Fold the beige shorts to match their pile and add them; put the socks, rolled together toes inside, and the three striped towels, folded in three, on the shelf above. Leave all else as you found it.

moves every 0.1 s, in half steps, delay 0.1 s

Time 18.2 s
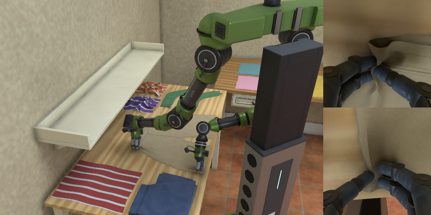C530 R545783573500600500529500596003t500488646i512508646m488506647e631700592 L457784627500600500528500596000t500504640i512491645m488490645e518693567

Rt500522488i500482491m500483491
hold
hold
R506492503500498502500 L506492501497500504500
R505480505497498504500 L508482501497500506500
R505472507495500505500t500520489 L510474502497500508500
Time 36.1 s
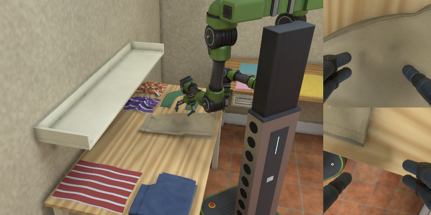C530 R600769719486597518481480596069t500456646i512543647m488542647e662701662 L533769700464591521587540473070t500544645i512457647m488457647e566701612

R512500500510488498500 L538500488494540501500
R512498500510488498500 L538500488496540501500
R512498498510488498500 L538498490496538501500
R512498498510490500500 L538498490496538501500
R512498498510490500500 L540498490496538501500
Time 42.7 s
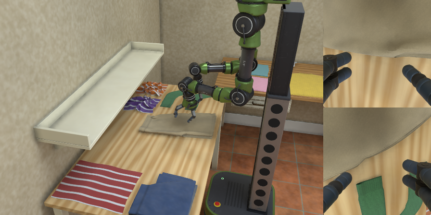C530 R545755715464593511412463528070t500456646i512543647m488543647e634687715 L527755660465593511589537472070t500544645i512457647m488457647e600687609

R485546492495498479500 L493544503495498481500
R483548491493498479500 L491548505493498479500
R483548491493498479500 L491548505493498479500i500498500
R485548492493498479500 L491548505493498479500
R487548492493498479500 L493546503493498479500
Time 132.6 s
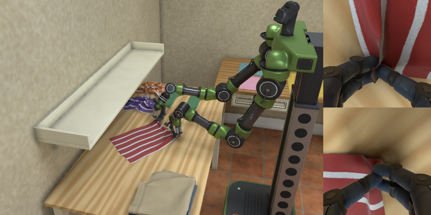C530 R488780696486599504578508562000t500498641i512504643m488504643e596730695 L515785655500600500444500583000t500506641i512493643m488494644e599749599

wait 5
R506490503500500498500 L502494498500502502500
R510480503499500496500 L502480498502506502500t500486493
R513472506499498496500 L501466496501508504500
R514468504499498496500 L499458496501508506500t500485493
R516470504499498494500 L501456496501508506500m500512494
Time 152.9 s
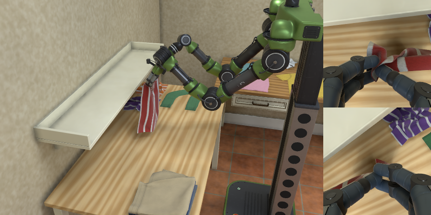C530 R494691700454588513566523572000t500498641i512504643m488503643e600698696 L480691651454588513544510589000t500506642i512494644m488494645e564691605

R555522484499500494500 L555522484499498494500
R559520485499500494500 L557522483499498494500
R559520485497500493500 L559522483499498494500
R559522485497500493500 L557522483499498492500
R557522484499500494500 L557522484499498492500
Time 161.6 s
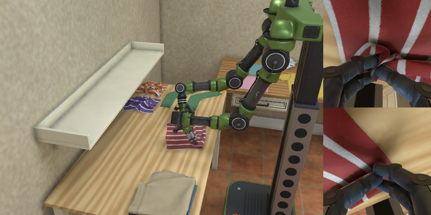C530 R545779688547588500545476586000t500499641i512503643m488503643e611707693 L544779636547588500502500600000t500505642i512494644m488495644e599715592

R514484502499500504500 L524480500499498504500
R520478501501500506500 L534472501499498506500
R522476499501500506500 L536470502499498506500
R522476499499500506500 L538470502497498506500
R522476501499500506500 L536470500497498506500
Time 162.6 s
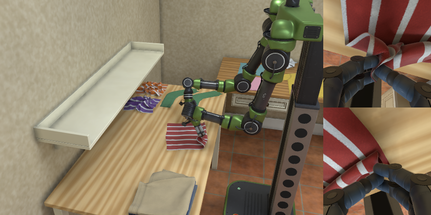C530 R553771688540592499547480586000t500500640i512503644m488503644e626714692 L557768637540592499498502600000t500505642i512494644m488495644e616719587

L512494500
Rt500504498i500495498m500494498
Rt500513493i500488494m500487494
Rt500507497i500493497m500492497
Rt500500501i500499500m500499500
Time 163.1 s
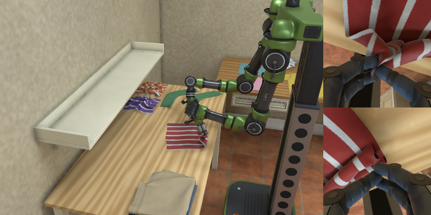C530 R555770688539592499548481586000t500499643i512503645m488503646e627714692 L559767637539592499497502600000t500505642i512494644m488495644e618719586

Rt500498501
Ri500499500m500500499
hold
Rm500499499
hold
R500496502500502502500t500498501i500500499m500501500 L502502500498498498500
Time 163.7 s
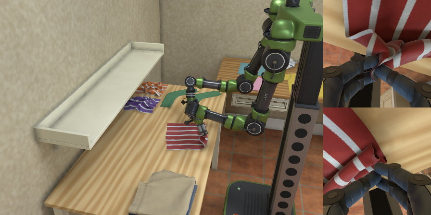C530 R555770688539592499548481586000t500497644i512504646m488504646e627714692 L559767637539592499497502600000t500505642i512494644m488495644e618719586

R495486505501504504500t500488502i500510501m500510501 L500506500498496490500
R491478509503506507500t500477502i500523501m500523501 L498510500497494481500
R488474512505508509500t500475501i500527501m500527501 L496512499495492477500
R486474514505508509500t500479500m500521500 L496514499495492477500
R486474514505508509500i500511499m500511499 L496514499495492477500
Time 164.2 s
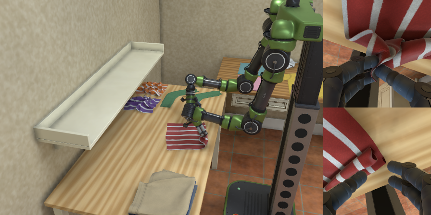C530 R553766689535594499552481583035t500474646i512526648m488526647e628714692 L559769637549587499494505600000t500505642i512494644m488495644e614719588

R486472512502510510500t500495500i500504499m500504499 L494516499495492477500
R486472510502510512500 L490516500495494477500
R486472510502510514500 L486518500495496477500
R486472510504508515500 L482520499497498479500
R486470510504508515500 L482520499497498479500
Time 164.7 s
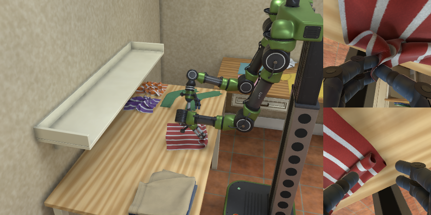C530 R549760692525597499560485579050t500466646i512533647m488533646e630715693 L556773637566575499490510599000t500505641i512494644m488495644e602716591

R487470508504508515500 L482520499497498479500
R489474506502508512500 L484516500497498481500
R493484505
L496502499499498496500
hold
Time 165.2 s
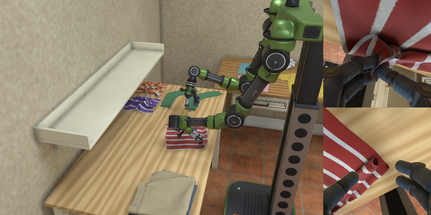C530 R546755694518598500565489576050t500466646i512533647m488533646e631715693 L553776637574567498491513599000t500505641i512494644m488495644e592712594

hold
hold
L503500496t500485492i500513494m500512494
L503498492t500493497i500506497m500505497
L503498490t500509502i500492501m500491501
L503496490t500511504i500491502m500490502
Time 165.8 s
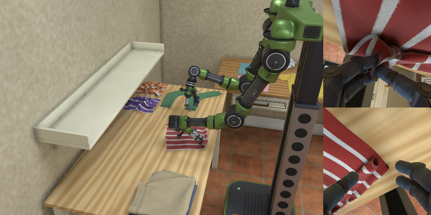C530 R546755694518598500565489576050t500466646i512533647m488533646e631715693 L553776636574567499490513599000t500506642i512493645m488495644e593712593

R502498498 L503498490t500521504i500482502m500481502
L503498490t500509502i500492501m500492501
L502498490t500511501i500489501m500488501
L502496490t500503500i500496500m500496500
L502496488t500511500i500489500m500489500
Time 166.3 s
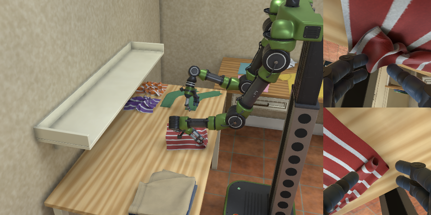C530 R546755694518598500565489576050t500466646i512533647m488533646e631715693 L554776634574567499490513599027t500523646i512479647m488479646e593713593

L503498490t500510500i500490500m500490500
L503498492
hold
hold
hold
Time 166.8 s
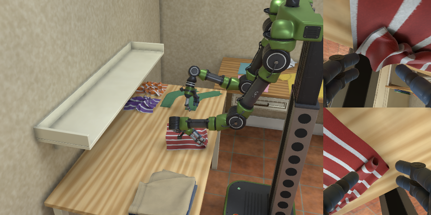C530 R546755694518598500565489576050t500466646i512533647m488533646e631715693 L554776632574567499490513599051t500535646i512467647m488467647e594713592

hold
L492486499501500504500
L482472499501500508500
L476462498500500510500
L476460498500500512500
L481460495498498516500
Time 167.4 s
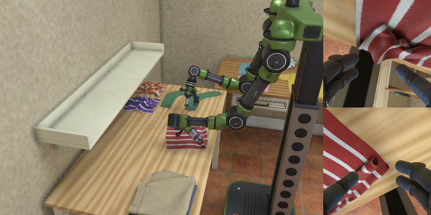C530 R546755694518598500565489576050t500466646i512533647m488533646e631715693 L550771632571570499489512599051t500535646i512467647m488467647e594713592

L487458492495494521500
L493458491494490525500
L495458491494488527500
L495458491492488525500
L493458491492488525500
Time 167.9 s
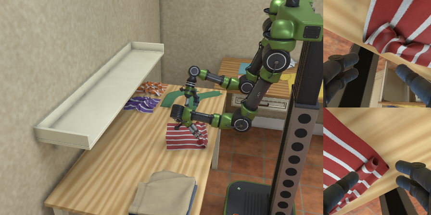C530 R546755694518598500565489576050t500466646i512533647m488533646e631715693 L547763631557582500481513597051t500535646i512467647m488467647e600715590

L493460491492488525500
L493462491494490525500
L497474493495494517500
hold
hold
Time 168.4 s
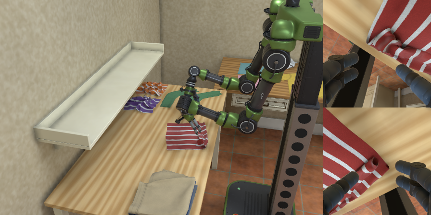C530 R546755694518598500565489576050t500466646i512533647m488533646e631715693 L545755629542591499471514595051t500535646i512467647m488467647e608717588

hold
hold
hold
R481508495502512502500t500505500i500495500m500495500 L482506499497488508500t500495500i500505500m500505500
R459516490501522506500 L460516498494478515500
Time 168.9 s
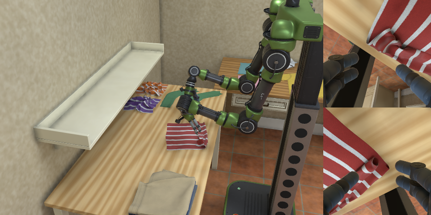C530 R546755694518598500565489575050t500466646i512533647m488533646e631715693 L545755629542591499471514595051t500535646i512467647m488467647e608717588

R446522486503528507500t500501500i500499500m500499500 L446522496493470519500t500498500i500501500m500501500
R442524483503530507500t500506498i500496499m500496499 L442524495493470521500t500494498i500505499m500504499
R442524485503530507500t500501500i500499500m500498500 L442524497493468521500t500499500i500501500m500501500
R442524485503530509500 L444524497491468521500t500495499i500504499m500504499
R444524485503530509500 L444522497491468521500t500501500i500500501m500500501
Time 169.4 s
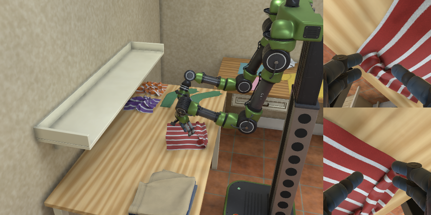C530 R532761690513599498581490557040t500471645i512528646m488528646e624713692 L530761628528596502446514583039t500528645i512472646m488472646e607717588

R442522485505530509500 L444522497490470523500t500501500i500499500
R442522483505530509500 L444524497492470523500i500499500
R442522483503530509500 L441524499492470523500
R444524483503530509500 L441524499493468521500
R446524486503530509500 L443524499493470521500
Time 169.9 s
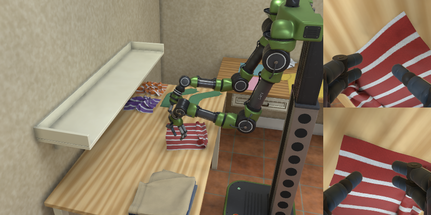C530 R519766687508600498592493539040t500471646i512528647m488528646e619711690 L518766628513599501428509569040t500529645i512472646m488471647e606717589

R459532492503520509500 L460532500495474517500
R474540498503510509500 L475540502498480514500
R486544502503502509500 L488544502500484510500
R491544503503500509500 L491544503501488508500
R495540503 L496540501501492506500
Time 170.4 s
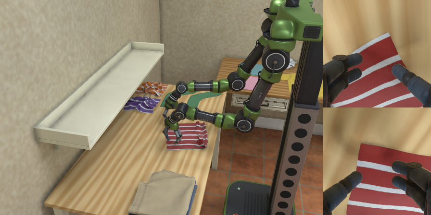C530 R511775686502600500596498528040t500471646i512528647m488528646e613708689 L510775628503600499416502555040t500529645i512472646m488471647e605717590

R500534502501500504500 L500534502
R502528500 L502528500
R502524500 L502524500
R502516500 L502516500
R502506500
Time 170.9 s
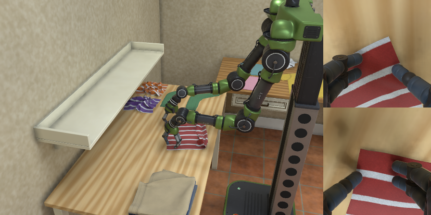C530 R511782686500600500596500528040t500471646i512528647m488528646e612708689 L509782628501600500415501553040t500529645i512472646m488471647e605717590

hold
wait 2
R502500500 L502502500
R502504500 L502504500
R502506500 L502508500
R502506500 L502508500
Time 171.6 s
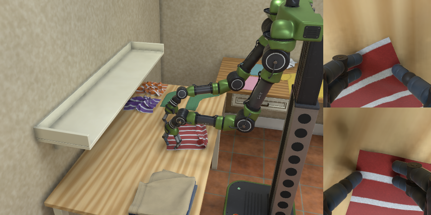C530 R511783686500600500596500528040t500471646i512528647m488528646e612707689 L509783628501600500415500553040t500529645i512472646m488471647e605717590

R502506500 L502508500
R502508500 L502508498
R502510500
R502508500t500502500i500497500m500498500 Lt500498501i500502501m500503500
Rt500506498i500496499m500496499 L502506500t500494499i500505499m500505499
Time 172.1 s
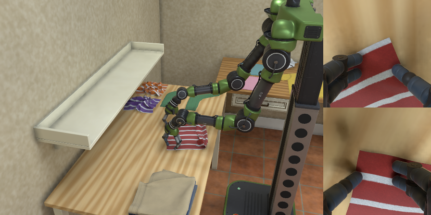C530 R511784686499600500596500528040t500471646i512528646m488528646e612707689 L509784628500600500415500553040t500529645i512472646m488471647e605716590

Rt500511497i500492498m500492498 Lt500486496i500510497m500511497
R502506498t500514496i500489498m500489498 Lt500482494i500514496m500514496
Rt500513496i500489498m500489498 L504506499t500485495i500512497m500512497
Rt500512496i500489498m500489498 Lt500492498i500508499m500508499
Rt500505499i500494499m500494499 L504502501t500512505i500491504m500492504
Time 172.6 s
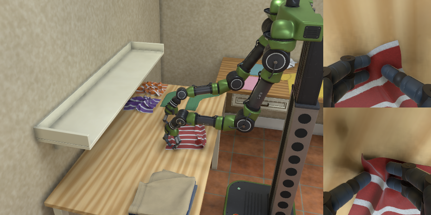C530 R511784686500600501596500528016t500485642i512518644m488518644e611707689 L509785628501600500415501553010t500512640i512485643m488485643e605717590

R504502501t500500502i500498501m500498501 Li500487505m500488505
R502498500 L502500500i500485505m500486505
Lt500507502i500487503m500487503
Rt500501501i500499501m500499501 Lt500505502i500489503m500489503
L505506497t500502501m500491502
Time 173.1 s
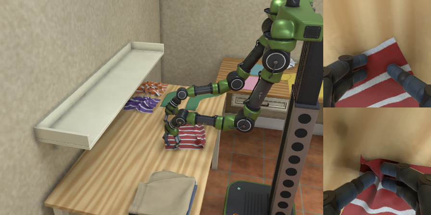C530 R511784686500600500596500528007t500489642i512513644m488512644e612707689 L509784629500600500415500553029t500523645i512477646m488477647e605716590

Rt500502500m500498500
Rt500500501m500499500 Lt500502500
Rt500499501i500500501m500500501
Rt500498501i500501501m500501501 Li500495501m500495501
Rt500497501m500501501 Lm500496501
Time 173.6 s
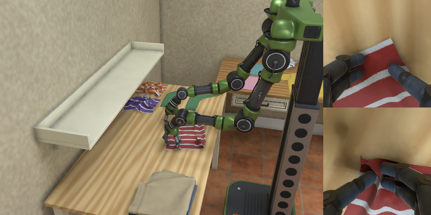C530 R511784686500600500596500528005t500490643i512512645m488512645e612707689 L509784629500600500415500553033t500524645i512475647m488475647e605716590

Ri500502501 Li500496501
Rt500497501 Lm500497501
Rm500502501 L504508499500500498500i500497501
R502504500t500497501i500502501 L504506499499500496500m500498501
Rt500496502i500503502m500503502 L504506499497500495500t500500501i500498501
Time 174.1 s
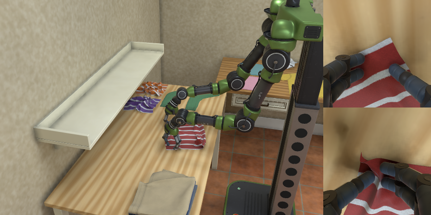C530 R511784686500600500596500528007t500488644i512512645m488512645e612707689 L509784628501600500415501553033t500525645i512475647m488475647e604716590

R502506500t500495502 Lm500499500
Rt500495502i500503502m500504502 L504508499i500499500
R504506501t500495501i500504501m500504501 Lm500501499
Rt500501500i500500501m500500501 Lt500496499i500504499m500504499
Rt500505498i500497499m500497499 Lt500490497i500510498m500509498
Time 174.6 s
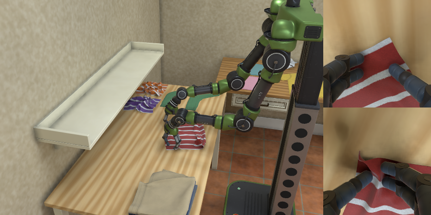C530 R511784686500600500596500528012t500485645i512513646m488513646e611707689 L509784629501600499415502553033t500525646i512474647m488475647e604716591

Rt500509497i500494498m500493498 Lt500484494i500514495m500513496
Rt500510496i500493497m500492497 Lt500484494i500514495m500513496
Rt500514494i500489496m500489496 Lt500486494i500513496m500513496
Rt500516492i500487495m500488495 Lt500492498i500507499m500508499
Rt500512494 L502502500t500499501i500503501m500503500
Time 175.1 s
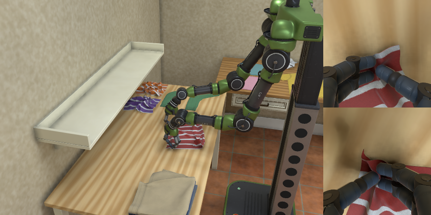C530 R511785686500600500596500528000t500494642i512507643m488507644e612707689 L509785628503600498415503553000t500505639i512492642m488491642e604716591

Rt500510495i500492497m500492497 L502504498t500503504i500499502m500499502
R502504498t500509496i500493498 L502506498t500505504i500497502m500498502
R502506500t500508497i500494498m500494498 Lt500505503m500497502
Rt500507497 Lt500505503i500496503
Rt500506498i500495499m500495499 Lt500505503m500496503
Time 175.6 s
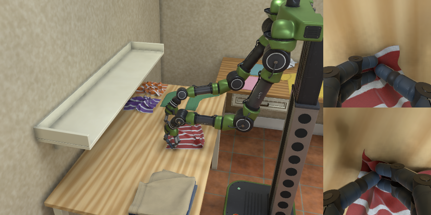C530 R511785686500600500596500528000t500494642i512507644m488506644e611707689 L509785628502600498415503553000t500507642i512492644m488492643e603716591

Rt500512494i500490496m500490496 Lt500506503i500496502
Rt500516491i500487494m500487494 Lt500507503i500495502m500495502
R502508500i500487494 Lt500508503i500493502m500494502
Rt500516491m500487494 L504508499t500509503m500493502
R502506498 L504508499t500509503i500493502m500493502
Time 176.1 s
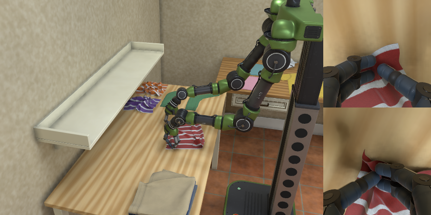C530 R511785686500600500596500528000t500495642i512506644m488506644e611707689 L509784628502600498415503553003t500509643i512489645m488489645e603716591

L504508499t500510503i500494502m500494502
Lt500503502i500498501m500498501
L504508499t500496499i500504499m500504499
L504506499t500490496i500509497m500509497
Lt500487494i500511496m500511496
R504506501 L502506500t500485492i500513495m500513495
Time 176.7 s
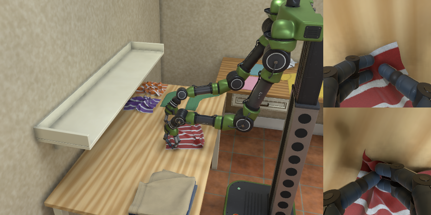C530 R510785686500600500596500528000t500495642i512506644m488506644e611707689 L509785628502600498415503553000t500506641i512491644m488491644e604716591

Lt500489494
L502504500t500491496
L502506500t500492497i500505498m500509497
Lt500493498i500504499m500508498
Lt500494498m500507498
Lt500489494i500509496m500512495
L502506498t500487493i500510495m500514494
Li500510495
L502504500t500487493
R504508501
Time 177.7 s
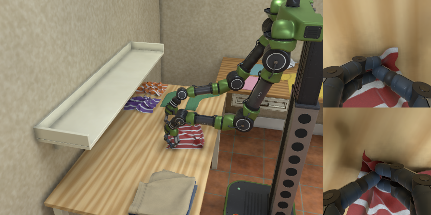C530 R511785686500600500596500528000t500495642i512506644m488505644e611707689 L509785628503600498415503553000t500502640i512497643m488493644e603716591

L502506500
Li500510495m500514494
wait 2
R504498499 L502496500
R504488499 L502486500502502502500
R504480499 L502478500501502504500m500514494
R504472499502500502500 L504472501501502504500t500487493
R504470499 L504470501501502504500m500514494
